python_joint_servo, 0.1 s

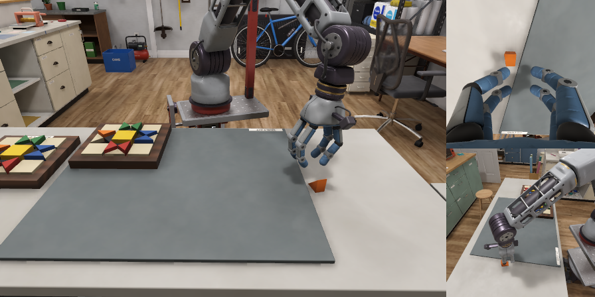R joints -13 34 91 -8 57 105, 889 108 78, 0 -13 -99, 5 -99 12, 34, tips 18 -25 146, 18 25 147, -18 25 147, -18 -25 146. Torso joints 345. Camera 1404 -242 443, -83 22 -50, 26 97 0
arm.servo_j([-0.233, 0.600, 1.587, -0.145, 0.991, 1.841])
arm.gripper.move(0.034)
arm.move_thumb(0.018, -0.025, 0.146)
arm.move_index(0.018, 0.025, 0.147)
arm.move_middle(-0.018, 0.025, 0.147)
arm.move_ring(-0.018, -0.025, 0.146)
torso.move(0.345)

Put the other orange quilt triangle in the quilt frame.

arm.servo_j([-0.257, 0.646, 1.531, -0.141, 1.001, 1.916])
arm.move_thumb(0.018, -0.024, 0.146)
arm.move_middle(-0.018, 0.024, 0.146)
